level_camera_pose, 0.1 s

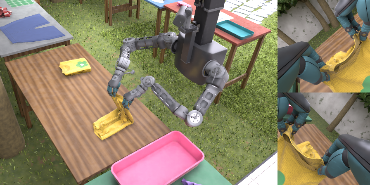R -94 1163 1379, -9 98 -16, -48 -18 -86, 0, tips 15 36 125, 21 49 125, 3 53 126, -12 47 122. L -3 1167 1282, -16 98 -8, 90 18 40, 0, tips 16 -38 125, 22 -52 126, 9 -53 126, -12 -47 122. Base. Camera 1335, 4 63 77, 100 -6 0
R476791595491598484452482414000t500500500i500500500m500500500r500500500 L499792571484598492590518540000t500500500i500500500m500500500r500500500 B500500500

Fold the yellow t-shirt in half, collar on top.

R477791595492598485452482414000t507546473i496473485m502485491 L499792571484598493590517540000t505455473i497526486m496515492 B529502501
